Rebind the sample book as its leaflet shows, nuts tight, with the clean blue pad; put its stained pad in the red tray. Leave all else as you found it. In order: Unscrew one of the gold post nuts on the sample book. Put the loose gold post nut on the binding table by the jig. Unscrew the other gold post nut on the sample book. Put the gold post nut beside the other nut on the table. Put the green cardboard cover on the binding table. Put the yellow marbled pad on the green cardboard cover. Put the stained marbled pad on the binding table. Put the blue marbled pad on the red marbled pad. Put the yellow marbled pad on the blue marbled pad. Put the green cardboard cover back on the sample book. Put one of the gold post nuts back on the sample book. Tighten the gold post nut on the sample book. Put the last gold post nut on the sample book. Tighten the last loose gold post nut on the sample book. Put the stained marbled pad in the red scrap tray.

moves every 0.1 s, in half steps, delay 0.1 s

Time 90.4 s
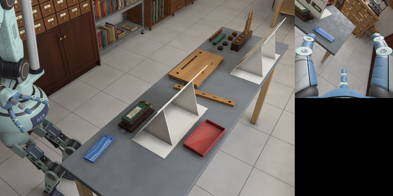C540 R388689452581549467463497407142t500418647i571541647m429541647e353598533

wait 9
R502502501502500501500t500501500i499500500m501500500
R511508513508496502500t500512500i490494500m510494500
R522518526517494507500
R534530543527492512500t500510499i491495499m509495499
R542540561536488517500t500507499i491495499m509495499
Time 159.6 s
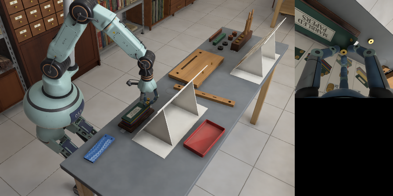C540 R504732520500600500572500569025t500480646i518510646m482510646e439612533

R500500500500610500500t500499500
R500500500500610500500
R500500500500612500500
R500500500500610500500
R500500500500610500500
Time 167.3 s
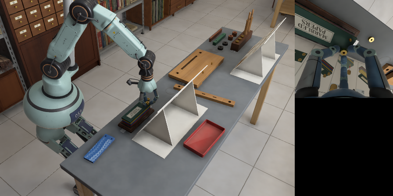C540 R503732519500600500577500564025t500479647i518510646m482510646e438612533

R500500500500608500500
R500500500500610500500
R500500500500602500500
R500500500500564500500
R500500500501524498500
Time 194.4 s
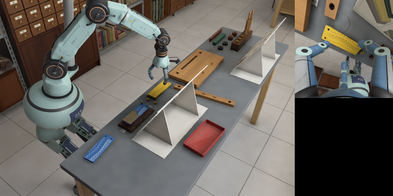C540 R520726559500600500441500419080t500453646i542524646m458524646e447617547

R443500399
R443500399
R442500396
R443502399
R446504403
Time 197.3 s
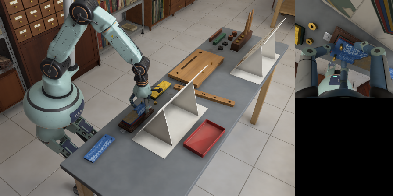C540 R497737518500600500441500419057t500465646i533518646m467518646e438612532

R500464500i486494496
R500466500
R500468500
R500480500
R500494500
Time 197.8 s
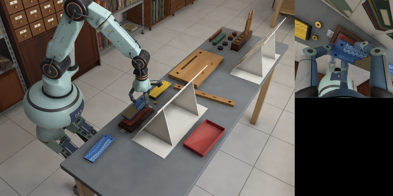C540 R497729518500600500441500419057t500466646i533518646m467518646e433609533

hold
hold
R490488485499492502500
R475478466499482502500i485494496m515495496
R456480438500468500500
R444490415500456500500
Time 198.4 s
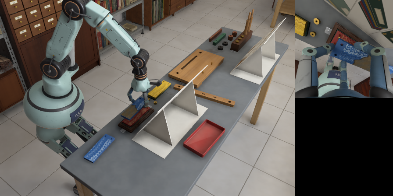C540 R494726513500600500449500414057t500466646i533518646m467519646e429607532

R434496403500452500500
R433498400499450502500
R431500401497448501500
R432500402497448501500
R431500401499448502500
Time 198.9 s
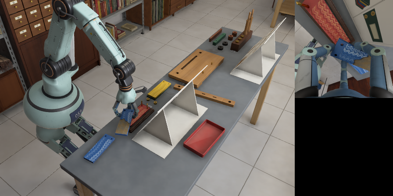C540 R476726487500600500493500400057t500466646i533518646m467519646e423605526

R434500399499448502500
R445500395497448501500i484495496
R463500391497446501500
R495500391497446501500
R528500390497446501500
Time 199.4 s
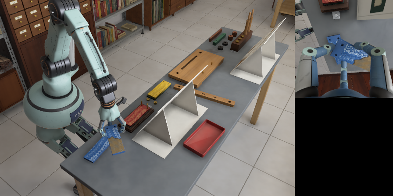C540 R462725459500600501541501409057t500466646i533519646m467519646e423610513

R546502389499446502500
R549508392499450502500
R541538406497458501500
R534568429496466498500
R522582460498480499500
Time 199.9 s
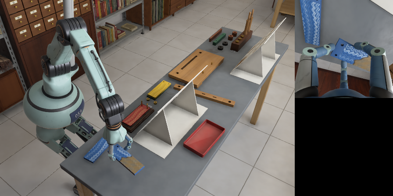C540 R473731432499600501577501436057t500466646i533519646m467519646e433627494

R509576484t500507498m516495496
R504552497
R502526501496500498500
hold
hold
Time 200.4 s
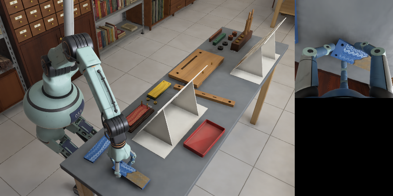C540 R475745428499600500580500441057t500466646i533519646m467519646e436634489

hold
R499502502
R500508500
R500510500
R500510500
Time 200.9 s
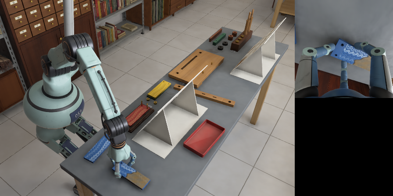C540 R475746428500600500580500440057t500466646i533519646m467519646e437634489

R500510500
R500510500
R500500500t500506498i485496496m516496496
hold
hold
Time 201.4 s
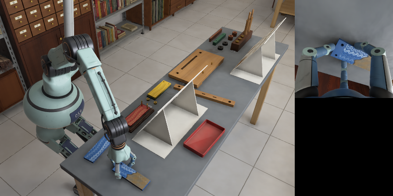C540 R475747428500600500580500440057t500466645i533519646m468520646e437634489

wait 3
Rt500505499i487496497m513496497
Rt500502500i494498499m506498499
Rt500499500i501500500m499500500
Rt500497500i502501500m498501500
Rt500495500i504502500m496502500
Rt500488500i509506500m491505500
Ri510506500m490505500
Rt500493501i509506500m494503500
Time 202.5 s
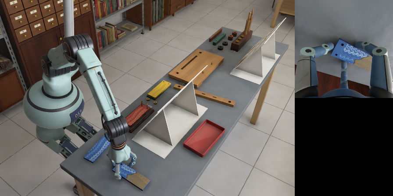C540 R475747428500600499580500440073t500457646i540523646m461523647e437634489

Rt500497501i506504500m499500500
hold
hold
R500490500i501500500
R500474500i496497500
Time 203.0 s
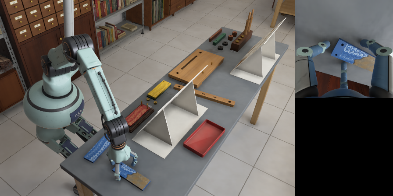C540 R475747428500600499580500440085t500452647i547528646m458524647e437634489

R500448500
R498424504500502500500i495497500
R488416526500524500500
R474424552502554501500
R460452578503580499500
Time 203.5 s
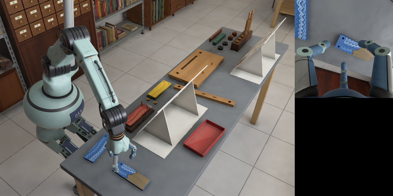C540 R473730432500600499572499430081t500452647i542524646m458524647e431622498

R451480594501598498500
R448496604502610501500
R448502604502610501500
R450520596502602501500
R454542589502594501500
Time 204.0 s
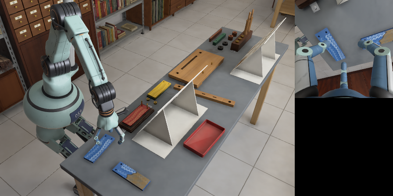C540 R460726458500600499486499401081t500452647i542524646m458524647e422608516

R468560560502564501500
R485570528502532501500
R495556509502512501500
R499530502
R500510500
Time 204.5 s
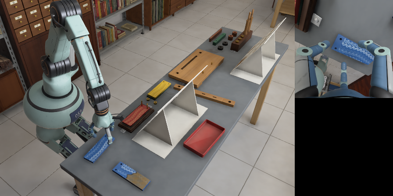C540 R454741469499600500448500415080t500452647i542524646m458524647e424610514

R500502500
hold
hold
R500502500
R502506501500498500500
R503508504
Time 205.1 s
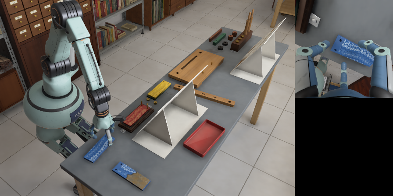C540 R454742469499600500449500414080t500452647i542524646m458524647e425610513

R503510504499498497500
R502510501
R500510500500498500500
R500510500
R500512500
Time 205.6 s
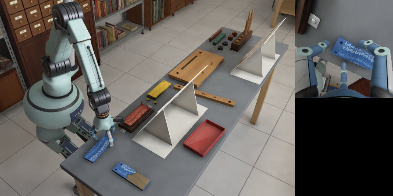C540 R455745469500600500450500413080t500452647i542524646m458524647e426612512

R500510500
R500510500
R500512500
R500512500
R500500500
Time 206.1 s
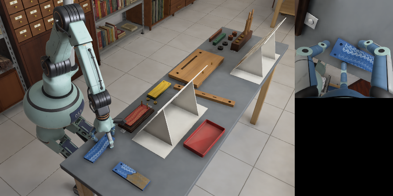C540 R455747469500600500450500413080t500452647i542524646m458524646e427613511

Rm501500501
hold
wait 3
Rt500507500i494496501m506496500
Rt500512500i490494501m510494500
Rt500512500i490494500m510494500
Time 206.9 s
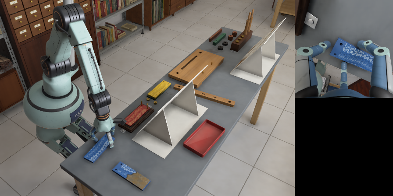C540 R454747469500600500450500413070t500458647i537521647m462522647e427612511

Rt500512500i489494500m511494500
Rt500502500i495497500m504498500
Rt500502499i495498499m506497499
Rt500505498i491495497m510494497
Rt500508497i488494496m513493496
R502500501
R502494501
